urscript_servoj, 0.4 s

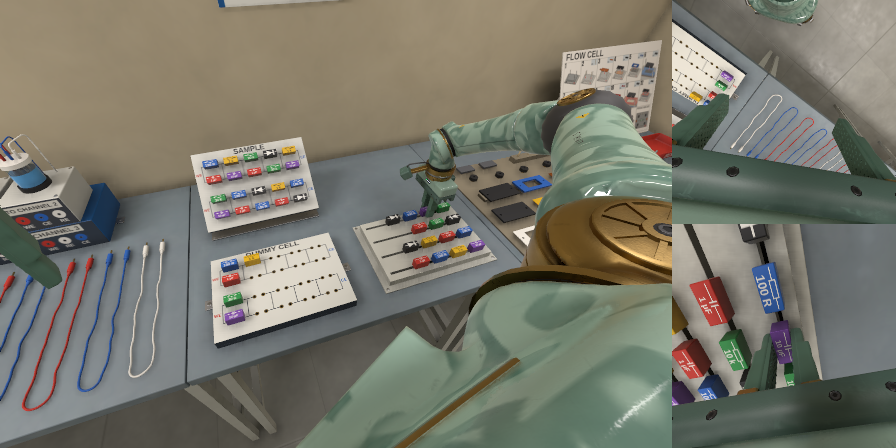R joints 82 78 -117 64 -91 65 -101, 343 -648 42, -1 0 -100, 90 -43 -1, 16. L joints 139 25 -107 111 161 -98 106, 340 76 414, 0 0 -100, 0 100 0, 110. Torso joints 438. Base. Head -44 46. Camera 94 -56 596, 50 -48 -72, -69 -72 0
servoj([1.4298, 1.3616, -2.0446, 1.1111, -1.5938, 1.1367, -1.7674]) # right
rq_move(218) # right
servoj([2.4344, 0.4439, -1.8663, 1.9358, 2.8042, -1.7141, 1.8511]) # left
rq_move(0) # left
set_torso([0.438])
set_base([0.000, 0.000, 0.0000])
set_head([-0.7642, 0.8028])

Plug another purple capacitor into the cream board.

servoj([1.5548, 1.4416, -2.0124, 1.2229, -1.7567, 1.2897, -1.7468]) # right
rq_move(255) # right
servoj([2.4338, 0.4436, -1.8666, 1.9349, 2.8040, -1.7143, 1.8505]) # left
set_head([-0.7618, 0.8021])
